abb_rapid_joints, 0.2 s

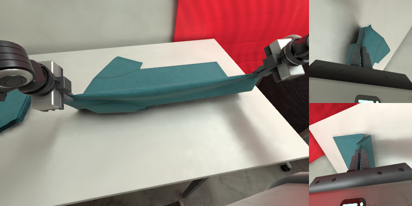R joints 9 108 -31 111 -93 39 -63, 409 -482 941, 46 -5 -89, -88 9 -46, 4. L joints 93 46 -100 117 61 -71 -19, 478 147 941, 46 -5 -89, 88 -10 47, 4. Torso joints 407. Base. Head -16 50. Camera 114 -21 1275, 62 -18 -77, -28 -96 0
T_ROB_R: MoveAbsJ [9.4,108.3,-30.7,111.2,-93.3,39.3,-62.6], vmax, fine, tool0;
T_ROB_R: g_MoveTo 4.1;
T_ROB_L: MoveAbsJ [92.7,45.6,-100.1,117.1,61.5,-71.5,-18.7], vmax, fine, tool0;
T_ROB_L: g_MoveTo 4.2;
Set_torso [406.9];
Set_base [0.0,0.0,0.0];
Set_head [-16.0,50.1];

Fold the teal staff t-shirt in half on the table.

T_ROB_R: MoveAbsJ [10.4,110.9,-36.8,114.3,-96.1,33.8,-59.4], vmax, fine, tool0;
T_ROB_R: g_MoveTo 2.6;
T_ROB_L: MoveAbsJ [90.9,47.0,-101.2,120.8,57.9,-71.6,-15.6], vmax, fine, tool0;
T_ROB_L: g_MoveTo 3.6;
